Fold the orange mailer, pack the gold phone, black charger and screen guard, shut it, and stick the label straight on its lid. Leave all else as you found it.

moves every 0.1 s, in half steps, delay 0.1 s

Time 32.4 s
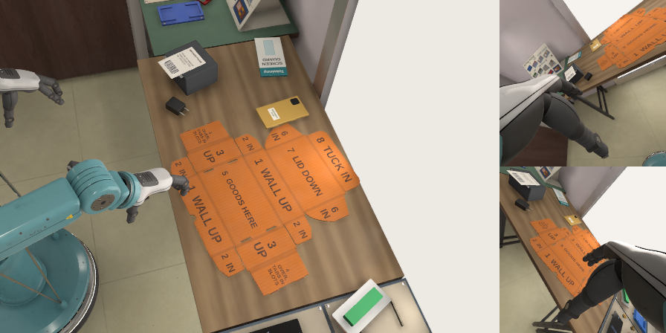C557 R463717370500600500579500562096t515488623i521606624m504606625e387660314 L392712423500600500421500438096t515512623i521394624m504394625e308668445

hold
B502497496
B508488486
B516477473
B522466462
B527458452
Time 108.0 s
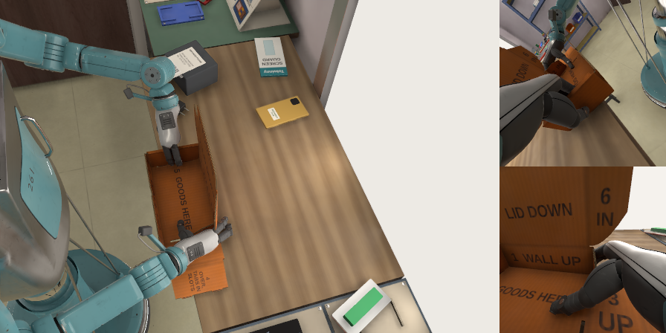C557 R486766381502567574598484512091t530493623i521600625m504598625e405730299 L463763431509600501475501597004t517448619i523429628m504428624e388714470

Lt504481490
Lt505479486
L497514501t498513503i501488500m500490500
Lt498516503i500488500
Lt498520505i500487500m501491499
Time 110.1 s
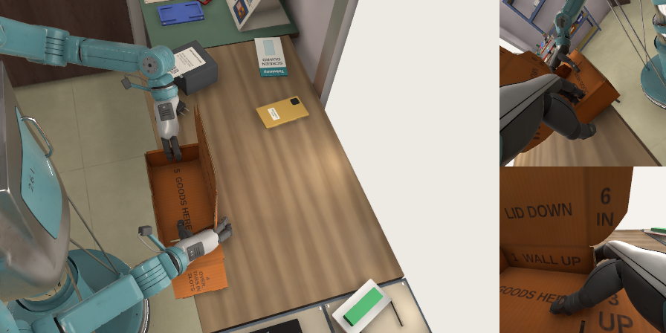C557 R486766381502567574598484512091t530492623i521600626m504598625e405730299 L463753432508600502475500597047t512479624i526418628m504417624e389712474

L496476526
L495498522
L498512512
L501516504
L501518503
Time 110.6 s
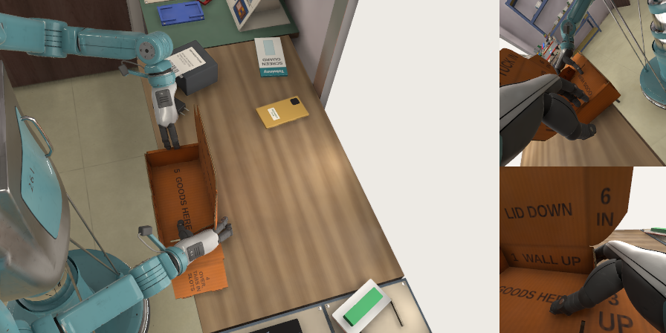C557 R486766381502567574598484512091t530493623i521600626m504598625e405730299 L462747436508600502475500597047t512479624i526418628m504417625e388709477

L499520502i500502501
L499526502
L499532502
L499534502i500502500
L499536504
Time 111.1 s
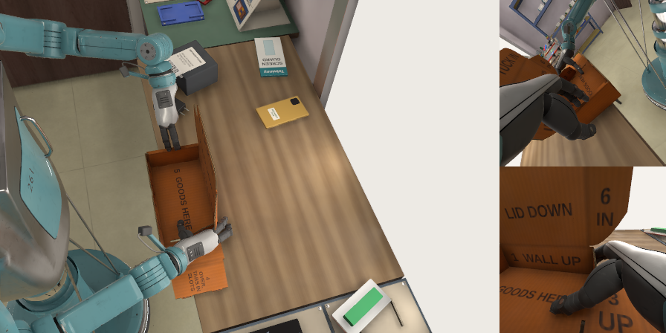C557 R486765381502567574598484512091t530493624i521600625m504598625e405730299 L462748436509600499475503597047t512479624i526418629m504417625e387710476

hold
hold
Rt490502501 L497514503t504513500i496495497m500497500
Rt489500501i501500500m500502500 L497496501t504519500i496489496m500492500
Rt488497500i500503499m500506500 L504476493t503522500i496482495m500487500e511498497
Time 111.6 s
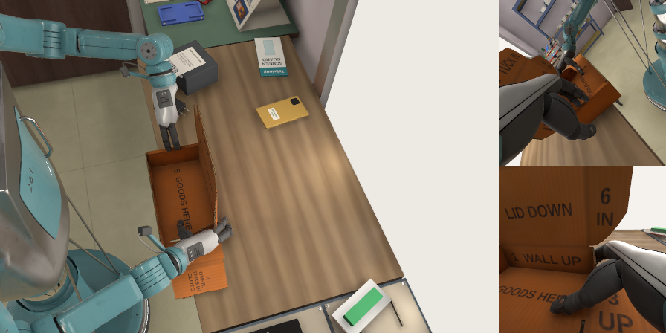C557 R486766381502567574598484512091t530493623i521601625m504598625e405730299 L462748436509600498475504597050t512481624i525417628m504416625e387710476

Rt488495500i500505499m499508500 L511462480505500497500t501519500i495481498m500484501
Rt487495499i500505499m500507500 L518474458503500497500i498492501m500488500
Rt485494499 L524492440501500496500t500506499i500500502
Rt482495499m500501500 L527498431501500496500i501501501
Rt479496498 L528500429501500496500t500501500i501499500
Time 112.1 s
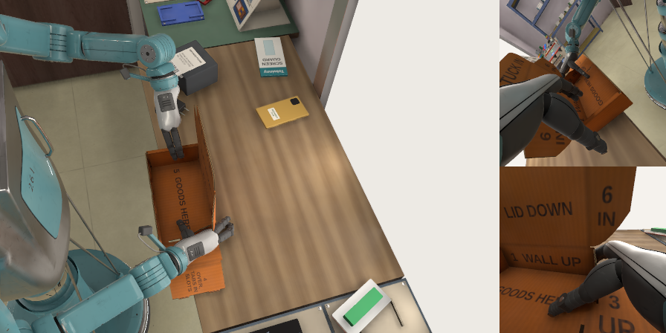C557 R487766381502567574598484512096t531489623i521606624m504606625e405730299 L465743428510599502475501597094t515508624i520398625m504398625e393711473

Rt477496498 L527500431501500496500
Rt476496498 L526504435499500496500
Rt474497497 L524522447
Rt473497497 L520542465
L516556484
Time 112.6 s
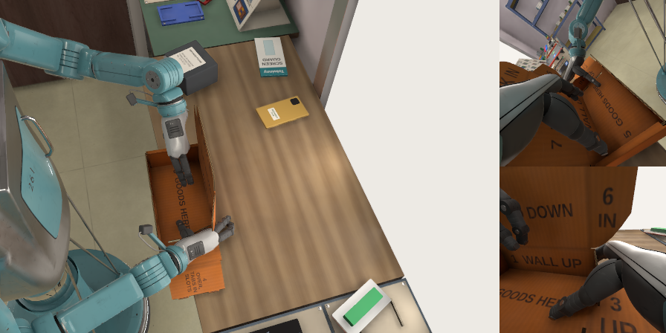C557 R487765381502567575598484511096t527487623i521606624m504606625e404730299 L472745411513599503475501597096t515509624i521397625m504397625e401714463

Rt473500497 L511562497
Rt471501497 L510564501
Rt470501496 L509560503
Rt467502495 L506550502501502498500
R496520494t470502496 L504538499
